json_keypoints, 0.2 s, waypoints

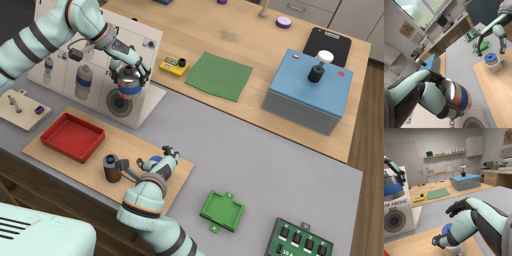R 485 72 124, 43 69 -59, 85 -53 0, 56, tips 13 6 105, 18 74 106, 3 75 105. L 599 215 207, 0 0 -100, -47 88 0, 52, tips 13 -8 105, 17 -72 106, 4 -72 106. Base. Camera 126 -155 778, 58 22 -78, 47 -88 10
{"right": {"points": [433.6, -10.5, 194.2, 452.3, 91.8, 123.4, 516.9, 52.0, 123.6], "thumb": [12.7, 6.0, 104.8], "index": [18.0, 74.2, 105.7], "middle": [3.4, 74.9, 105.4]}, "left": {"points": [599.2, 214.9, 327.5, 582.1, 246.8, 207.5, 616.3, 183.2, 207.4], "thumb": [13.2, -7.5, 104.6], "index": [17.5, -72.2, 105.7], "middle": [3.9, -72.4, 105.6]}, "base": [0.0, 0.0, 0.000]}

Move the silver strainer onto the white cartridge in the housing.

{"right": {"points": [412.0, 27.2, 198.9, 422.5, 135.9, 128.7, 506.0, 83.3, 129.2], "thumb": [12.7, -7.0, 104.8], "index": [18.0, 83.2, 105.7], "middle": [3.4, 85.8, 105.3]}, "left": {"points": [599.1, 215.1, 327.7, 585.5, 240.4, 207.7, 612.6, 189.9, 207.7], "thumb": [15.5, -41.2, 96.5], "index": [15.7, -50.1, 102.7], "middle": [4.7, -59.4, 103.5]}, "base": [0.1, -0.1, 0.000]}
